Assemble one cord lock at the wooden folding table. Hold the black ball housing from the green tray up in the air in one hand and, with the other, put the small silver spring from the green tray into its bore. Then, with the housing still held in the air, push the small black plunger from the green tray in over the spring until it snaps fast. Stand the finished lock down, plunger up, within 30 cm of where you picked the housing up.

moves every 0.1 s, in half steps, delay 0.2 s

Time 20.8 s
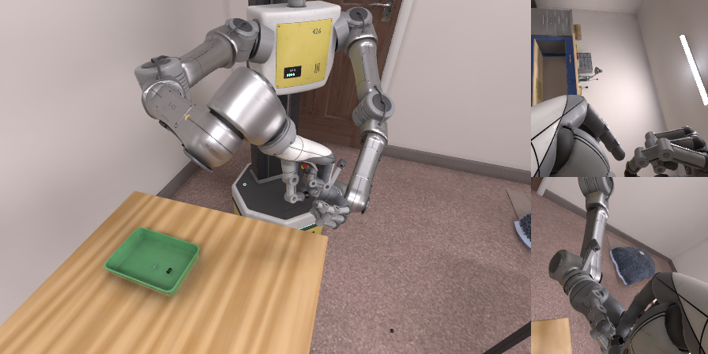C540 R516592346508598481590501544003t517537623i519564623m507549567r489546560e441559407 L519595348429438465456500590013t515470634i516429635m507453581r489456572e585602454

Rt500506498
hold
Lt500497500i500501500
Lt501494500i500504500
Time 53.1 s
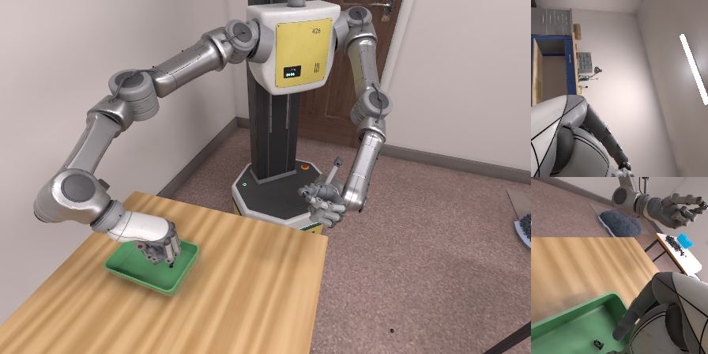C540 R439633341501599489599500510006t516534635i517567635m507547580r489544571e415572424 L517593347429438465456500590000t517461634i518438635m507451568r489453560e584600454

Lt499466484
R501498503501500498500 Lt499466484
R503502504 Lt499466484
R504506505 Lt499466484
R506506505501500498500 Lt499466484
R506506505 Lt499466484
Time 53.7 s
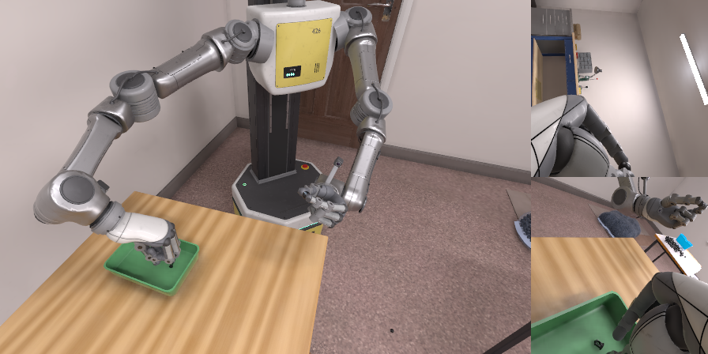C540 R439633341502599490599499510006t516534635i517567635m507547580r489544571e415573423 L517593347429438465456500590000t517461634i518438635m507451568r489453560e584600454

R506508505501500498500 Lt499466484
R504508505 Lt499466484
R504508505501500498500 Lt499466484
R504506505 Lt499466484
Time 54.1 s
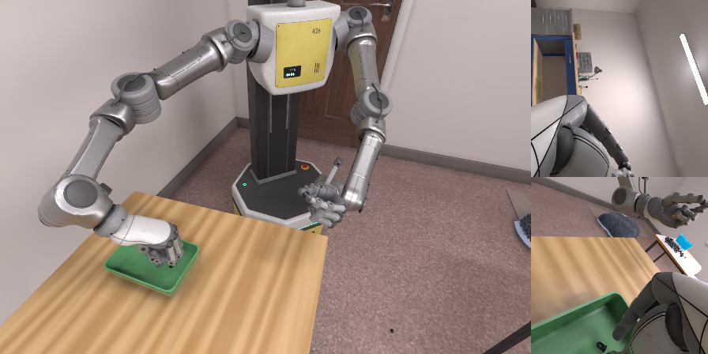C540 R440635341503600491599498510006t516534635i517567635m507547580r489544571e416574423 L517593347429438465456500590000t517461634i518438635m507451568r489453560e584600454

R504506505 Lt499466484
R503506504 Lt499466484
R503506504 Lt499466484
R503504504 Lt499466484
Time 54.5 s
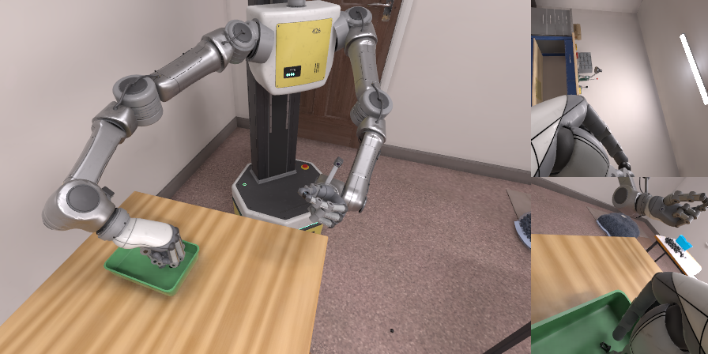C540 R441638342504600491599497510006t516534635i517567635m507547580r489544571e416575423 L517593347429438465456500590000t517461634i518438635m507451568r489453560e584600454

R503502504 Lt499466484
R501502503 Lt499466484
Lt499466484
R501502503 Lt499466484
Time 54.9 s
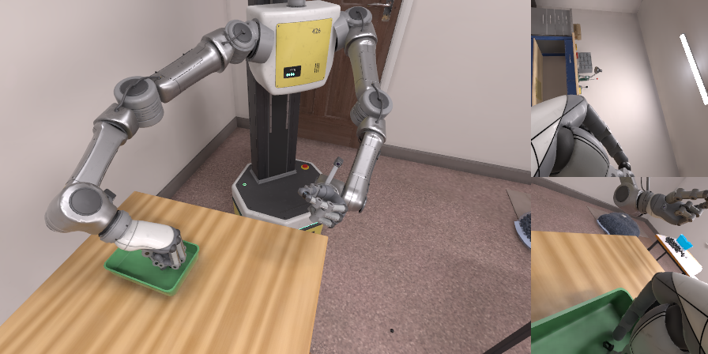C540 R441639342504600491599497510006t516534635i517567635m507547580r489544571e417576423 L517593347429438465456500590000t517461634i518438635m507451568r489453560e584600454

R501504503t500499500 Lt499466484
Lt499466484
R501498503 Lt499466484
Rt500498500 Lt499466484
Lt499466484
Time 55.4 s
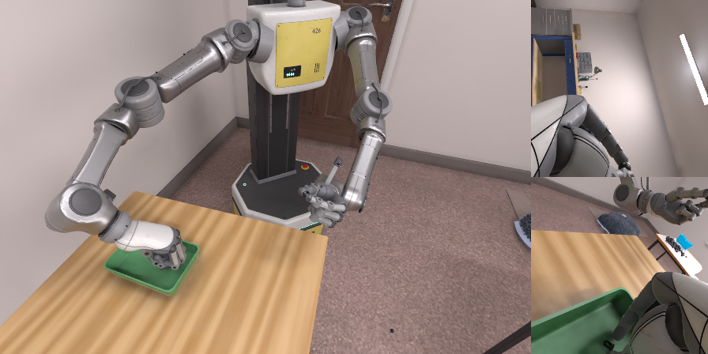C540 R441639341504600491599497510006t516535634i517567635m507547580r489544571e417576423 L517593347429438465456500590000t517461634i518438635m507451568r489453560e583600454

R502498505 Lt499466484
Lt499466484
Lt499466484
Lt499466484
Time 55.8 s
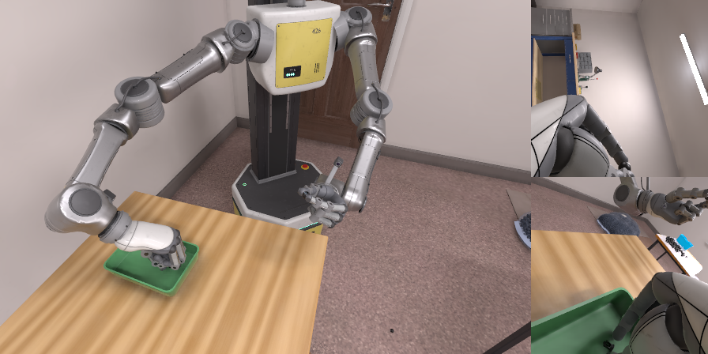C540 R441639341504600491599497510007t516534634i517567635m507547580r489544571e417576423 L517593347429438465456500590000t517461634i518438635m507451568r489453560e583600454

R503498504504500502500t500502500i500498500 Lt499466484
R504498502509500505500i500497499m500500499 Lt499466484i507535479
R504500500510500507500t500504499i501496499m500500497r500500498 Lt499466484
R502500501506500505500t500504499i500496499m500500496r500500497 Lt499466484i507535480
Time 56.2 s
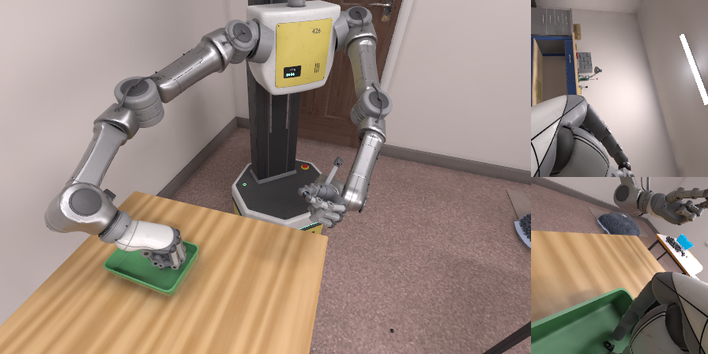C540 R441639342503600492599498510007t516534634i517566635m507547580r489544571e417576422 L517593347429438465456500590000t517461634i518438635m507451568r489453560e583600454

Rt500503499r500500497 Lt499466484
Ri500499500m500500497r500500497 Lt499466483
Ri500499500m500500497r500501497 Lt499466483
Lt499466483
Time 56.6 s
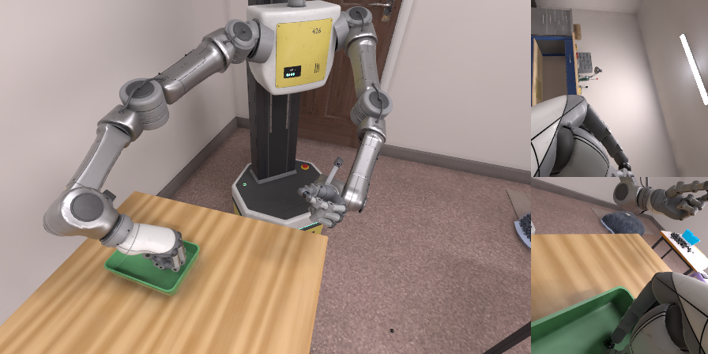C540 R441640341500600497599500510001t517538633i517562634m507547577r489544568e421576419 L517593347429438465456500590000t517461634i518439634m507451568r489453560e583600454

Lt499465484
Rt500501500 Lt499465484
Lt499465484
Lt499465484
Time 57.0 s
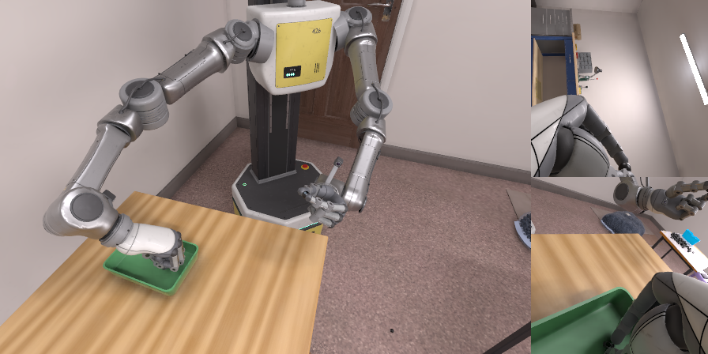C540 R441640341500600497599500510000t517538633i518560634m507547574r489545566e421576419 L517593347429438465456500590000t517462634i518439634m507451568r489453560e583600454

Lt499465484
Lt499465484i506533481
Lt499465484
Lt499465484
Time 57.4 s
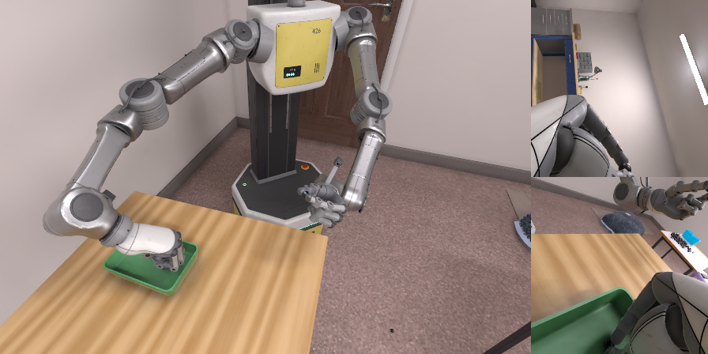C540 R441640341500600497599500510000t517539633i518560634m507547574r489545566e421576419 L517593347429438465456500590001t516462634i518440634m507451568r489453560e583600454

Lt500465483
Lt500464483
R503496504 Lt500465483
Lt500465484
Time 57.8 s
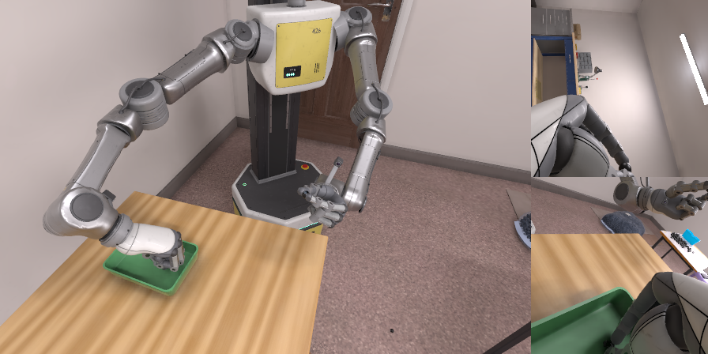C540 R441640341500600497599500510000t517539633i518560634m507547574r489545566e421576419 L517593347429438465456500590001t516462634i519440634m507451568r489453560e583600454

R503494504 Lt500465484
R500492504 Lt500465483
R500488504i500499500 Lt500465483
R503488504 Lt500465483
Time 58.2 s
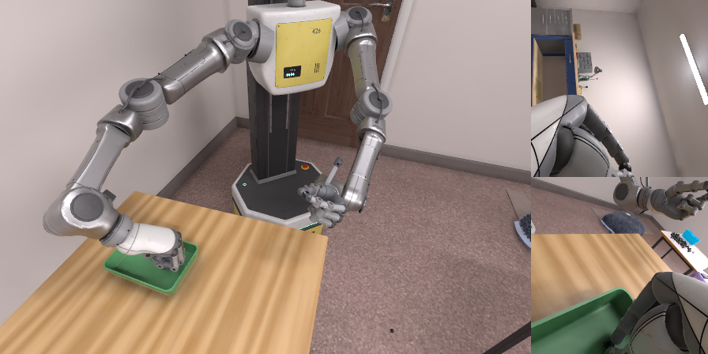C540 R441639341500600497599500510000t517539633i517561634m507547574r489545566e421576419 L517593347429438465456500590000t516462634i519440634m507451568r489453560e584600454

R503490504t500499501i500501501m500500506r500499506 Lt500465483
Rt500501501i500499501 Lt500465483
Ri500498501 Lt500465484
Rt500503500i500496500 Lt500465484
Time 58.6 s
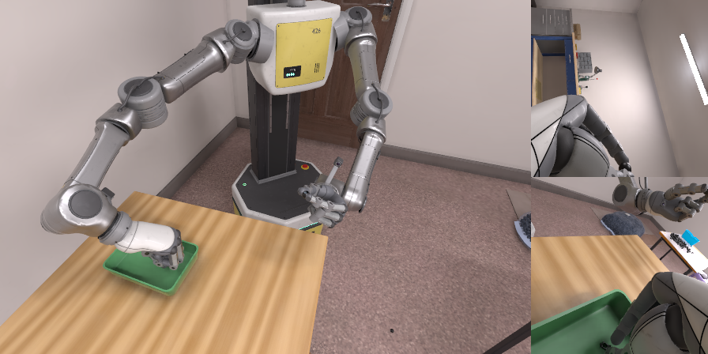C540 R441638341500600497599500510000t517539633i518560635m507547575r489544567e420575420 L517593347429438465456500590000t517462634i519439634m507451568r489453560e584600454

Rt501504501i501495500 Lt500465483
Lt500465483
Rt500504501 Lt500465483
R500492504t500499500i499504500 Lt500465483
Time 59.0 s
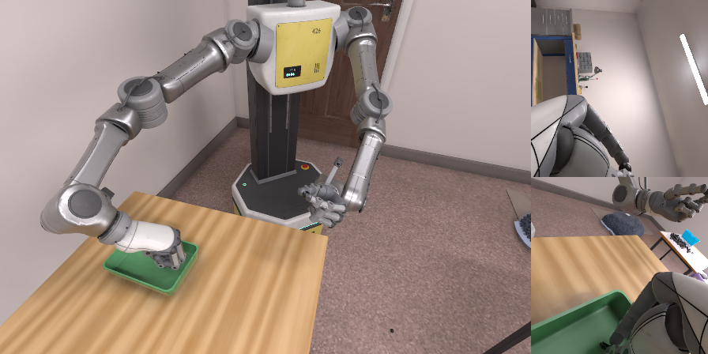C540 R441638341500600497599500510000t517541634i518557636m507547580r489544571e420575420 L517593347429438465456500590000t517462634i519439634m507451568r489453560e584600454

R498486504496500498500i499504500 Lt501465483
R495474504495500497500t500500499i499502500 Lt501465483
R491464504491500495500t500498499i499509501 Lt501465483
R489460503491500495500t500501499i499504500 Lt501465483
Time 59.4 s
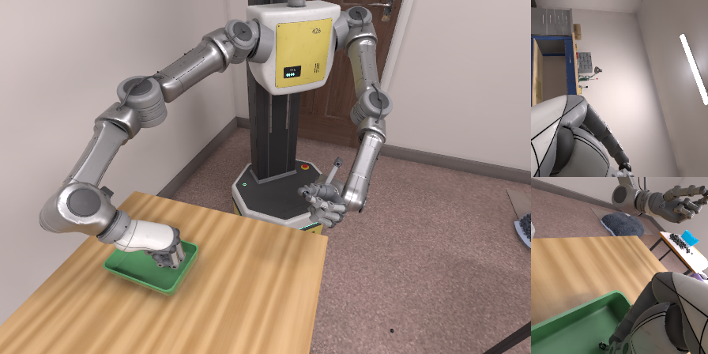C540 R441637341500600496599500511000t517541635i518557636m507547580r489544571e420575420 L517593347429438465456500590000t517462634i519439634m507451568r489453560e584600454

R491468504493500496500t500498500i499509501 Lt501465483
R495480504t499495500i499509500 Lt501465483
R500490504498500499500 Lt501465483
Ri499505499 Lt501465483
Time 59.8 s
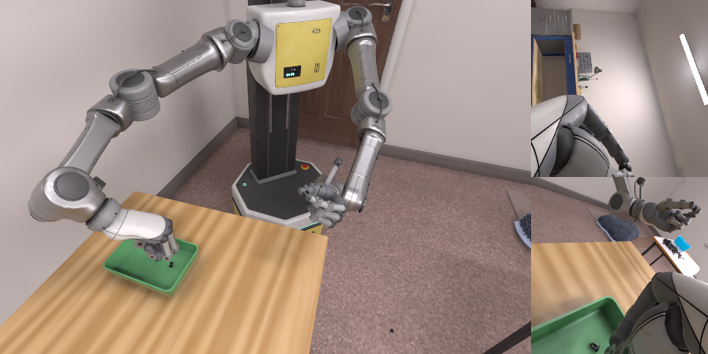C540 R438630341503600491599498511000t517541634i518557636m507547580r489544571e415571423 L517593347429438465456500590000t517462634i519439634m507451568r489453560e584600454

Ri500502499 Lt501465483
Lt501465483
Rt500499500i500502500 Lt501465483
Rt498490502i499513502 Lt501465483
Rt496475503i499529503 Lt501465483
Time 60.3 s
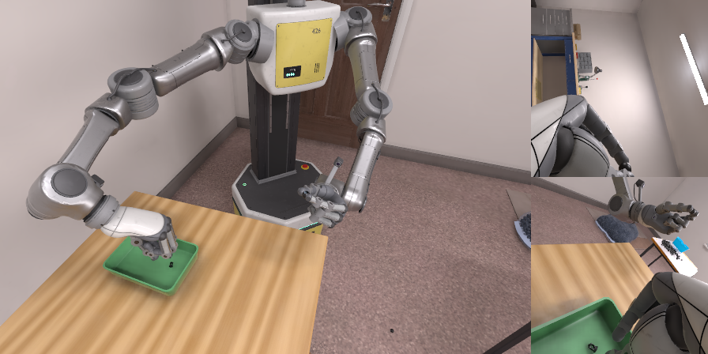C540 R438629341504599490599497511004t516536634i517565636m507547580r489544571e414571424 L517593347429438465456500590000t517462634i519439634m507451568r489453560e584600454

Rt494462500i499538499 Lt501465483
Rt494464497i500533496 Lt501465483
Lt501465483
Ri501509498 Lt502465483
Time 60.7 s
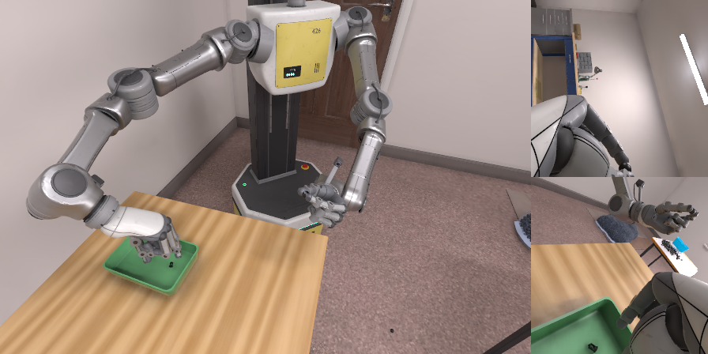C540 R438629341504599490599497511040t512513637i516593638m507547580r489544571e414571424 L517593347429438465456500590000t517462634i519439634m507451568r489453560e584600454

Lt502465483
Lt502465483
Rt500501500i500499500 Lt502465483
Rt501505500i500496501 Lt502465483
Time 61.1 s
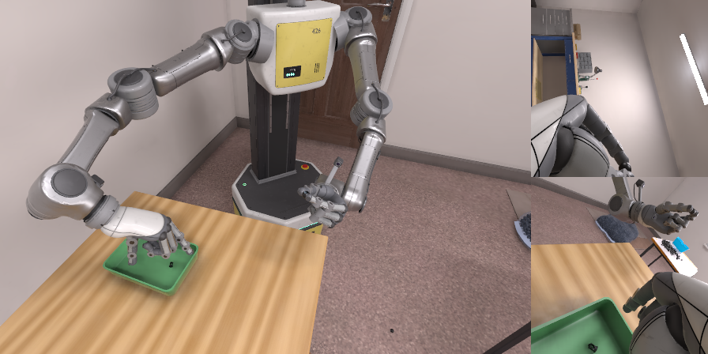C540 R438629341504599490599497511073t509491633i516613634m507547580r489544571e414571424 L517593347429438465456500590000t517462634i519439634m507451568r489453560e584600454

Rt501508500i499493501 Lt502465483
Rt502510500i500491501 Lt502465483
Rt502511500i500490500 Lt502465483
Rt502511498i500490500 Lt502465483i506532482
Rt502511495i500490497 Lt502464483
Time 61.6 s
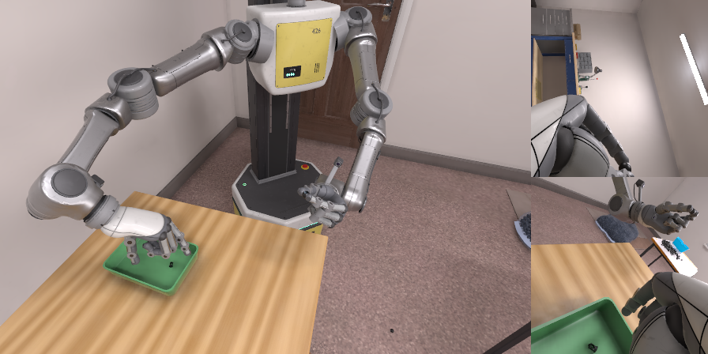C540 R438629341504599490599497511061t510499633i516605635m507547580r489544571e414571424 L517593347429438465456500590000t517462634i519439634m507451568r489453560e584600454

Rt503510491i500489493 Lt502464483
Rt502510490i500489490 Lt502464483
Rt502510493i500490491 Lt502464483
Rt502510497i501491495 Lt502464483
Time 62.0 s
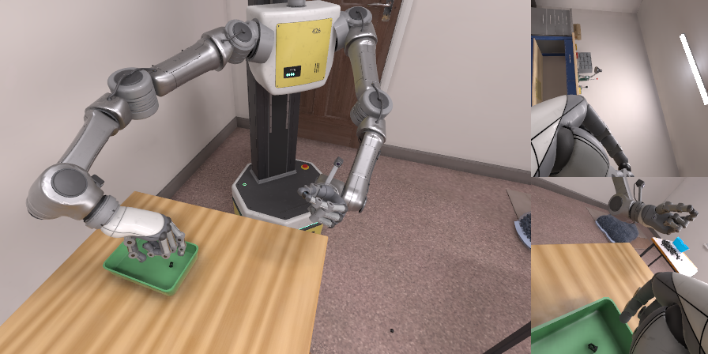C540 R438629341504599490599497511040t513513629i516591633m507547580r489544571e414571424 L517593347429438465456500590000t517462634i517439634m507451568r489453560e584600454

Ri501490498 Lt502464483
Ri501490500 Lt502464483
Rt500502500i501489500 Lt502464483
Rt501503500i501495500 Lt502464483
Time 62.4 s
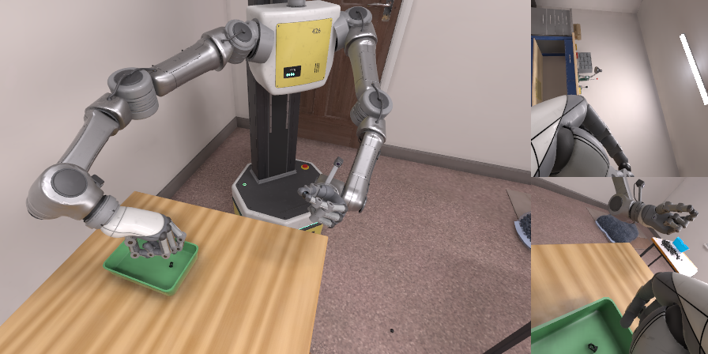C540 R438629341504599490599497511022t515524622i517578624m507547580r489544571e414571424 L517593347429438465456500590000t517462634i517439634m507451568r489453560e584600454

Rt501504500i501494500 Lt502464483
Rt501507500 Lt502464483
Rt501504500i500497500 Lt502464483
Rt501505500 Lt502464483
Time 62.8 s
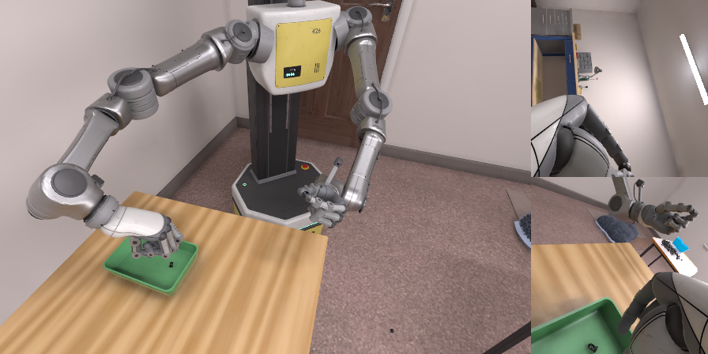C540 R438629341504599490599497511014t516528622i518569624m507547580r489544571e414571424 L517593347429438465456500590000t517462634i517439634m507451568r489453560e584600454

Rt500501500i500499499 Lt502464483
Rt500504499i501495498m500500499r500500499 Lt502464483
R501498503t500501500i500500499m499500500r500499500 Lt502464483
R501502503t500502500i500499500r500499500 Lt502464483
R501506503i499503501m500500501 Lt502464483
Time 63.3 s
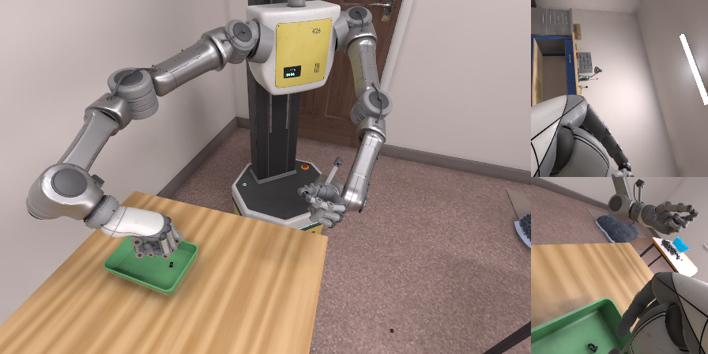C540 R438629341504599490599497511006t517534622i519565623m507547580r489544571e414571424 L517593347429438465456500590000t517462634i517439634m507451568r489453560e584600454

R501510503 Lt502464483
R501510503r500501500 Lt502464483
R501510503 Lt502464483
R503512504 Lt502464483
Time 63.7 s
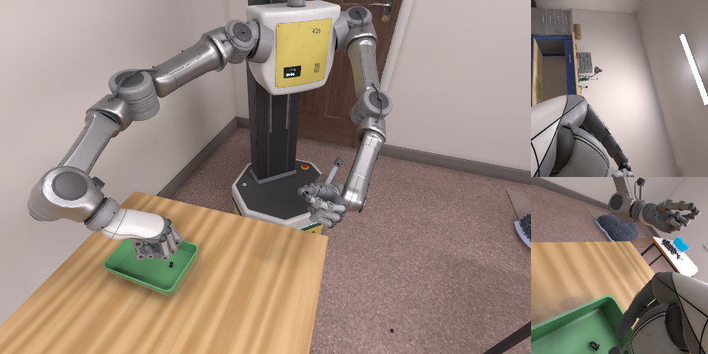C540 R438631341504599490599497511005t517535622i518565623m507547580r489543571e415572423 L517593347429438465456500590000t517462634i517439634m507451568r489453560e584600454

R503512504 Lt502464483
R501510503 Lt502464483
R500506504 Lt502464483
Lt502464483
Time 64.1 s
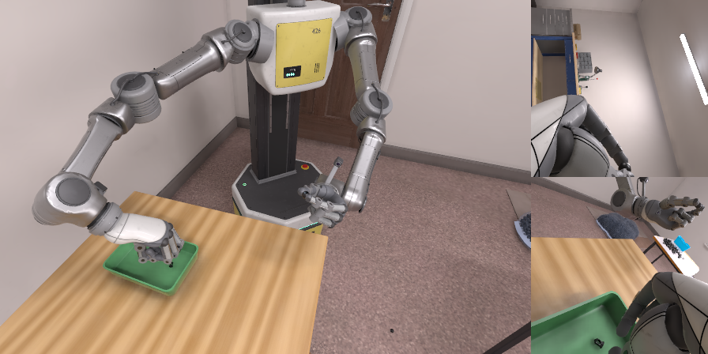C540 R438634341504599490599497511005t517535622i518566624m507547580r489544571e416573423 L517593347429438465456500590000t517462634i517439634m507451568r489453560e584600454

R500498504497502501500 Lt502464483
Lt502464483
R501496503500500500500 Lt502464483
R504496502 Lt502464483
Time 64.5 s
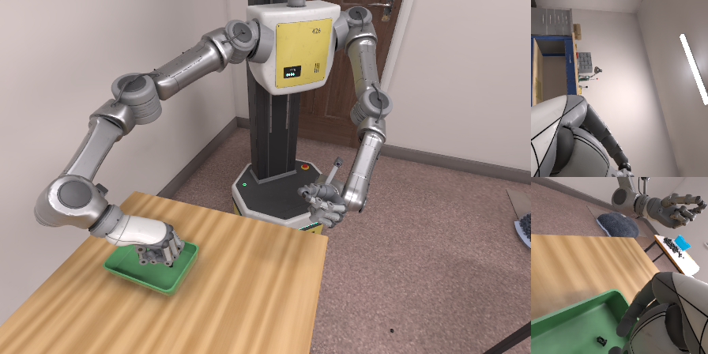C540 R438635341503599490599498510005t517535622i518566624m507547580r489544571e415574423 L517593347429438465456500590000t517462634i517439634m507451568r489453560e584600454

Lt502464483
Lt502464483
R502500505 Lt502464483
R505506507498498499500 Lt502464483
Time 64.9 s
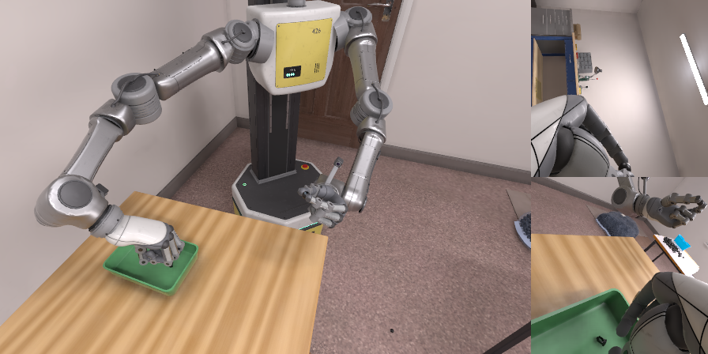C540 R438635341504599490599497510005t517535622i518566624m507547580r489544571e416574423 L517593347429438465456500590000t517462634i517439634m507451568r489453560e584600454

R510516507499496497500 Lt502464483
R514522507 Lt502464483
R512522506501498498500 Lt502464483
R508518506 Lt502464483
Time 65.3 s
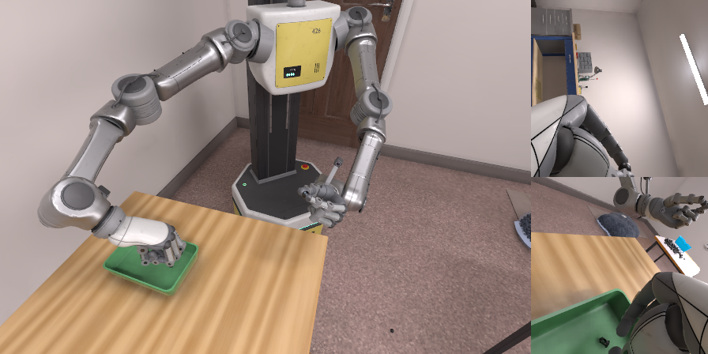C540 R439637341505599489599497512005t517535622i518566624m507547580r489544571e416575423 L517593347429438465456500590000t517462634i517439634m507451568r489453560e584600454

R503512506 Lt502464483
R502506505 Lt502464483
R503502504 Lt502464483
Lt502464483
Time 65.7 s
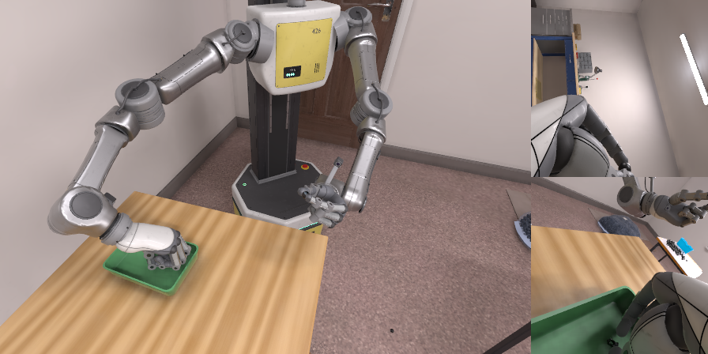C540 R441642342506599490599496512005t517535622i518566624m507547580r489544571e417578423 L517593347429438465456500590000t517462634i517439634m507451568r489453560e584600454

Lt502464483
Rt500501500i500498500 Lt502464483
Rt501504500i501495500 Lt502464483
Lt502464483
Rt501504500i501495500 Lt502464483
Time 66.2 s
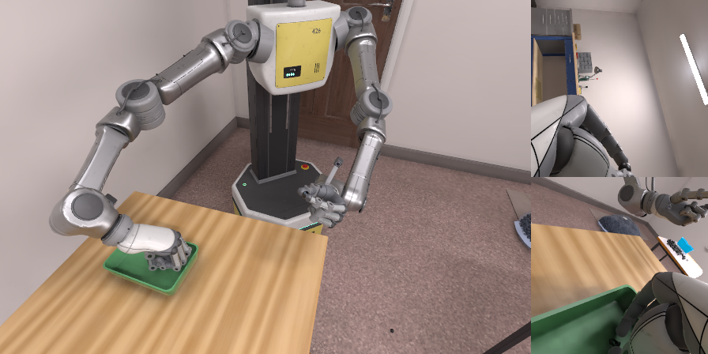C540 R441642342506599490599496513004t517536622i518565624m507547580r489544571e417578423 L517593347429438465456500590000t517462634i517439634m507451568r489453560e584600454

Rt500504500i500495500 Lt502464483
Rt501504500i500495500 Lt502464483
Rt500504501i500495500 Lt502464483
Rt500502499i500498498m500500499 Lt502464483
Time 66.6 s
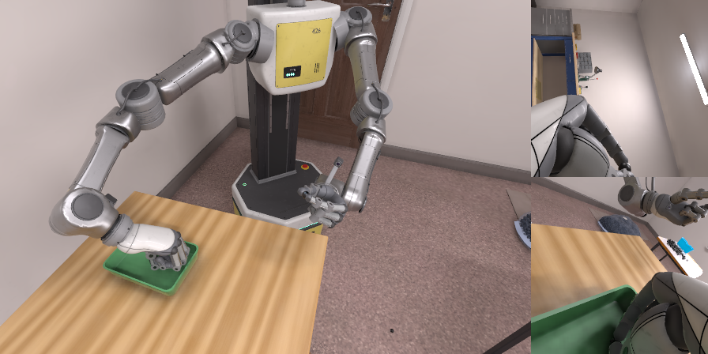C540 R441642342506599490599496513000t518540622i519559624m507547580r489544571e417578423 L517593347429438465456500590000t517462634i517439634m507451568r489453560e584600454

Ri500497498m500500497r500500497 Lt502464483
Rt500503498m500500496 Lt502464483
Ri500498499r500500497 Lt502464483
Rm500500497r500500497 Lt502464483
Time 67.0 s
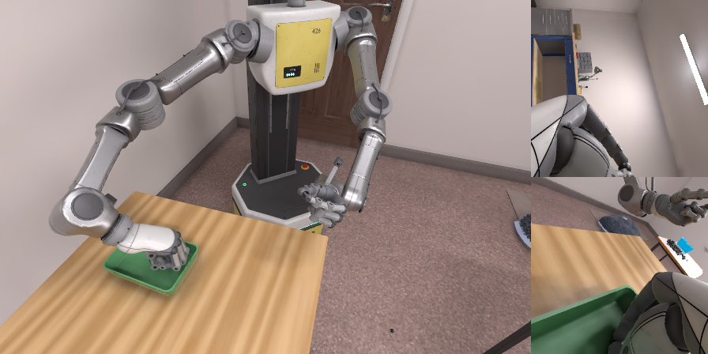C540 R441642342506599490599496513000t518540622i519559624m507547578r489544570e417578423 L517593347429438465456500590000t517462634i517439634m507451568r489453560e584600454

Lt502464483
Lt502464483
Lt502464483
Lt502464483
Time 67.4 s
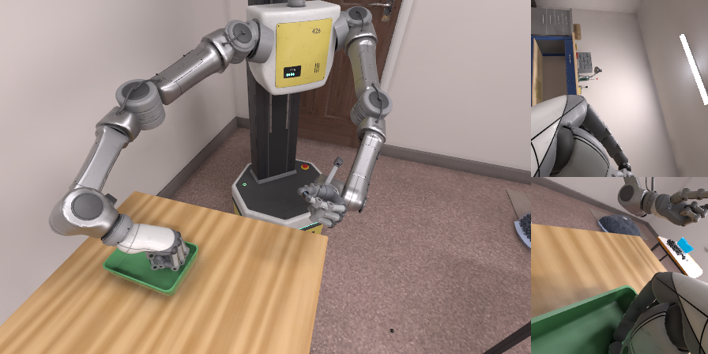C540 R441642342506599490599496513000t518540622i519559624m507547575r489544566e417578423 L517593347429438465456500590000t517462634i517439634m507451568r489453560e584600454

R500496504 Lt502464483
R501494503 Lt502464483
R501492503i501497499m500500499r500501499 Lt502464483
R503490504 Lt502464483
R500488504 Lt502464483
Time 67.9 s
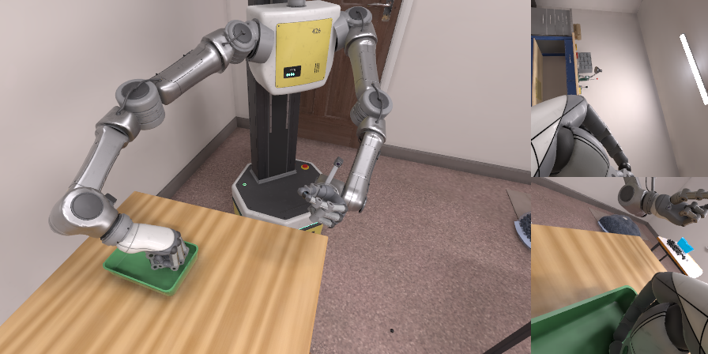C540 R441642342506599490599496513000t518541622i519558624m507547575r489544566e417578423 L517593347429438465456500590000t517462634i517439634m507451568r489453560e584600454

R500486504t500503499 Lt502464483
R501482503 Lt502464483
R503482504 Lt502464483
Lt502464483
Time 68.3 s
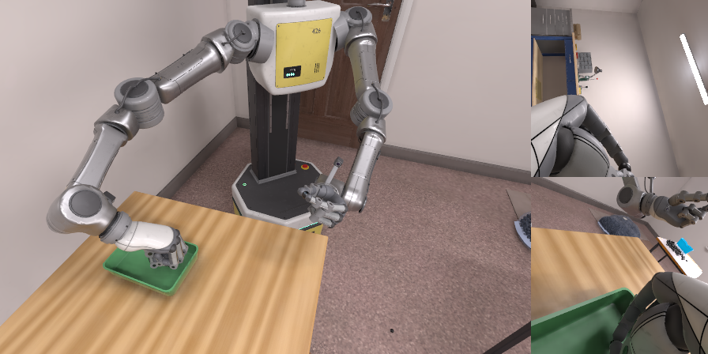C540 R441640342505599490599496513000t518541622i520558624m507547574r489545565e416577423 L517593347429438465456500590000t517462634i517439634m507451568r489453560e584600454

Lt502464483
Lt502464483
Lt502464483
R501494503 Lt502464483
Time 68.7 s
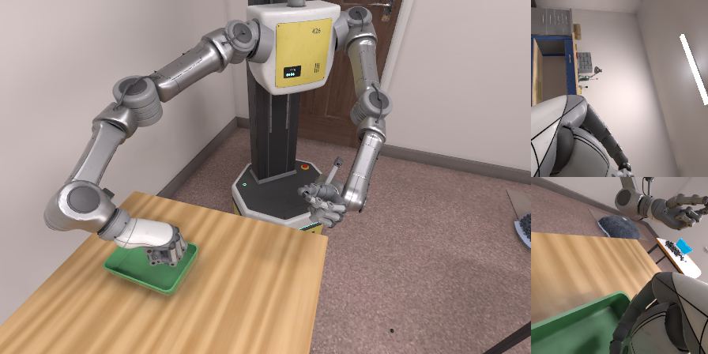C540 R441638342506599490599496513000t518541622i520558624m507547574r489545565e416576424 L517593347429438465456500590000t517462634i517439634m507451568r489453560e584600454

R501488503 Lt502464483
R503480504 Lt502464483
R504468505498498499500 L502496505502498501500t502464483
R508454506496498500500 L502496505504498502500t502464483e496496498
R520444508490500497500 L502496505504496502500t502464483e496494498
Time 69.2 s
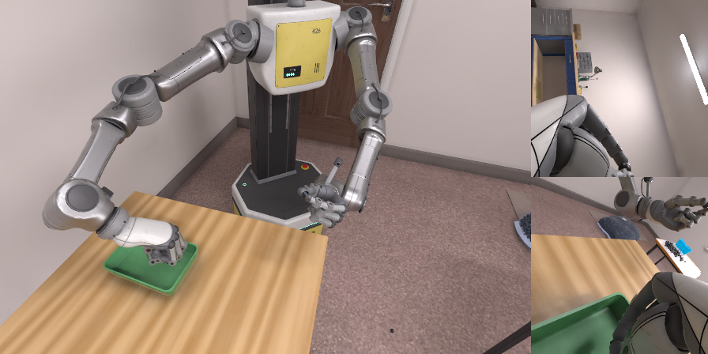C540 R441637342506599490599496513000t518541622i520558624m507547574r489545565e415575424 L517593347429438465456500590000t517462634i517439634m507451568r489453560e584600454

R534442513482498495500 L502496505504496502500t502464483e496496498
R547448518475498492500 L500496504505496503500t501464483i506532483e496500498
R557450520469496491500 L500496504504496505500t501464483e496500500
R563452521465496489500 Lt501464482
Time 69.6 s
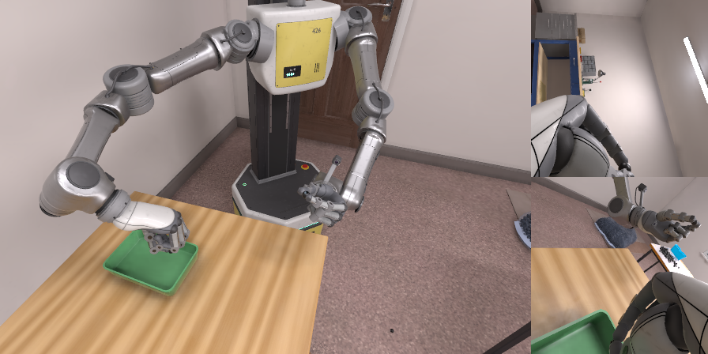C540 R445626343507598483599495514000t518541622i520558624m507547574r489545565e409569428 L517593347431439462454497588000t517462634i517439634m507451568r489453560e585600454

R565452522463496488500 L500498504502498501500t502464482i506533482
R567454523463496488500 L500498504502498501500t502464483
R567454523463496488500 Lt502465483e494492499
R566454521465496489500 Lt501465483
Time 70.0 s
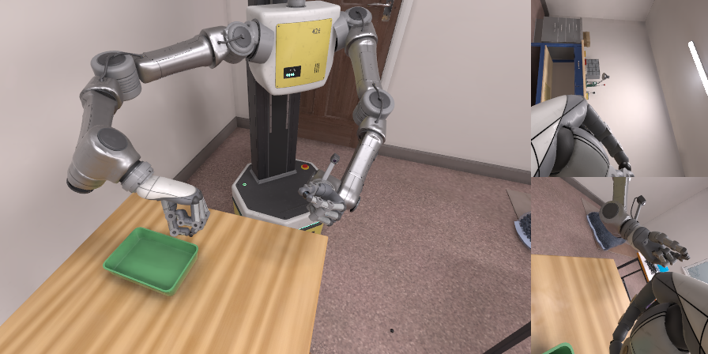C540 R458616346514591460598492518000t518541622i520558624m507547574r489545565e400564438 L517593347433438459452494587000t517461634i518439635m507451568r489453560e585600454

R564456520465496489500 Lt501465483
R566456521463496488500 Lt501465483
R566456521463496488500 Lt501465483
R566458521464496491500 Lt501465483
